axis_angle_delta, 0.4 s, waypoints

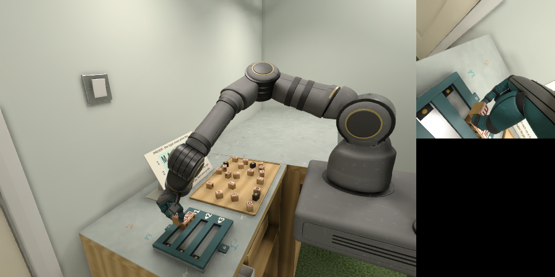R 470 222 66, -12 -24 -96, 99 -1 -12, 10, tips 13 24 104, 13 56 105, 6 38 52. Base. Camera 126 595 452, 49 -81 -31, -87 -49 -7

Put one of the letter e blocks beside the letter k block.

position: 0.1 0.2 -1.7; rotation: 0.25 -0.52 0.82 0.6; gripper: 0.0; thumb: 0.1 0.9 -0.2; index: 0.1 -0.9 -0.2; middle: 0.0 0.0 0.0
base: 0.0 0.0 0.0
